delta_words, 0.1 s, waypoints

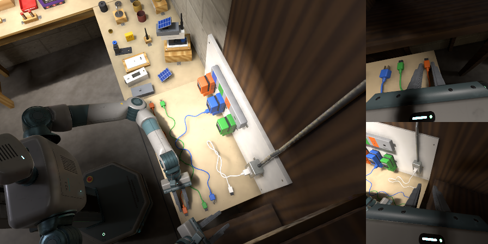R 102 961 -5, 64 64 42, 55 0 -84, 39. L -38 1259 52, 23 66 -72, -95 0 -31, 26. Base. Camera 1278, -3 93 36, 100 3 0

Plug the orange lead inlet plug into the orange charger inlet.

R right 0 L up 1 away 1 tipaway 0 close 26 B500500500
